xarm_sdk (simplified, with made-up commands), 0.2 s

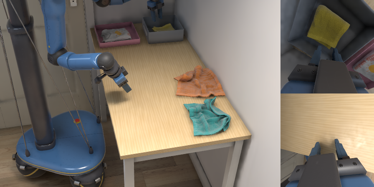R 348 -334 80, 41 32 -86, 30 -93 -21, 50. L 658 326 100, 13 1 -99, -91 -40 -12, 39. Base. Camera 147 -1751 1093, 15 79 -60, 98 -19 0
right.set_servo_cartesian([348.2, -333.9, 79.6, -166.3, -28.4, 11.3])
right.set_gripper_position(450)
left.set_servo_cartesian([658.0, 326.2, 99.7, -173.1, -2.5, -66.8])
left.set_gripper_position(353)
base.move(0.0, 0.0, 0.0)

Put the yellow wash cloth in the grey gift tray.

right.set_servo_cartesian([348.3, -333.8, 79.6, -166.3, -28.4, 11.3])
left.set_servo_cartesian([660.2, 325.8, 97.4, -173.7, -3.3, -59.8])
base.move(0.0, -0.1, 0.0)
